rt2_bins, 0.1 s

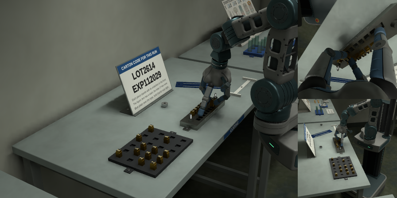R 320 -157 954, 5 -20 -98, 76 -62 16, 9, tips 0 -13 155, 105 0 153, 0 14 157, -98 0 156. Base. Camera 706 1186 1604, -9 -90 -42, -99 11 -3

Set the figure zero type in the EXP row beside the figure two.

0 128 128 126 128 128 128 255 128 128 128 128 128 128 128 128 128 128 128 128 128 128 128
